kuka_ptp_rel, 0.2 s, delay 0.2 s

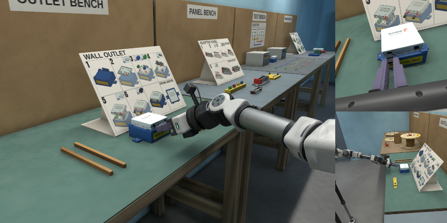R joints -75 68 106 118 -15 -35 125, 817 7 853, 86 -29 -42, -32 -95 0, 10. Torso joints 646. Base. Camera 562 679 1139, 32 -90 -31, -94 -33 -1

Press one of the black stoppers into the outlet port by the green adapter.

PTP_REL {A1 1.06, A2 -0.04, A3 -0.40, A4 -1.10, A5 -0.08, A6 0.18, A7 -0.15}
GRIP(0.1)
